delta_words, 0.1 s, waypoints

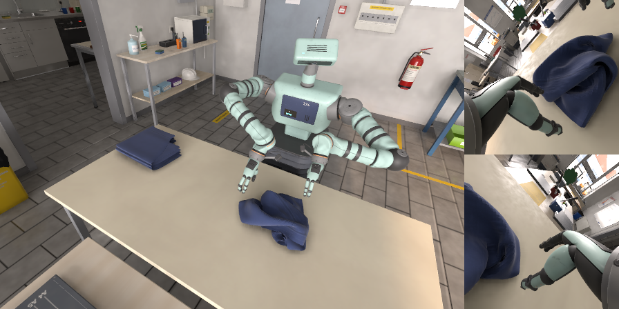R 101 685 710, -4 100 3, -58 0 -81, 69, tips 13 -2 104, 17 79 107, 4 81 105. L 353 693 714, 1 100 0, 37 0 93, 69, tips 13 2 104, 17 -79 107, 4 -81 105. Base. Camera 811, 3 60 80, 100 -5 0

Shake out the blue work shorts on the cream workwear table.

R right 4 down 20 near 8 tipnear 1 ccw 2 tipright 1 close 1t500501500i500504499m500498500 L left 8 down 22 away 4 cw 2 close 2t500499500i500496499m500502500
